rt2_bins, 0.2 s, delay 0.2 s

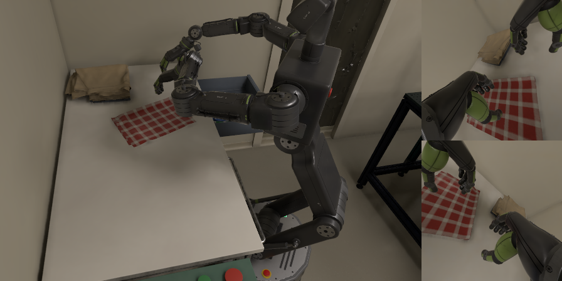R 647 -215 938, 4 3 -100, 73 68 5, 53, tips 14 13 124, 21 81 125, 4 81 125, -13 82 122, -28 84 109. L 583 -59 939, 6 1 -100, -100 -8 -6, 54, tips 15 -12 124, 21 -81 125, 4 -81 125, -13 -82 121, -28 -84 110. Base. Camera -43 1016 1759, 26 -70 -66, -91 -40 6

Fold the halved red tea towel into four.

0 128 128 128 128 128 128 112 128 128 128 128 128 128 128 128 128 128 128 128 128 128 128 128 128 128 128 128 128 111 128 128 128 128 128 128 128 128 128 128 128 128 128 128 128 125 89 152
